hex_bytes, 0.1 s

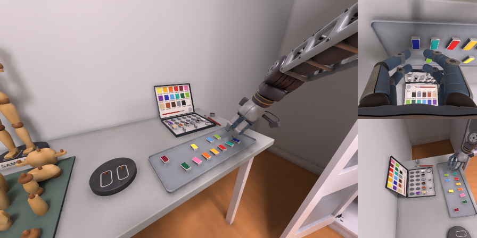R 235 246 440, -25 90 34, -80 0 -59, 25, tips 18 -21 147, 18 21 147, -18 20 146, -18 -20 146. Base. Head 18 24. Camera 303, 0 40 92, 100 0 0

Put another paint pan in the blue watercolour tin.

8167F782E800800800CBE800800800800800800800800800800800800800800800800800
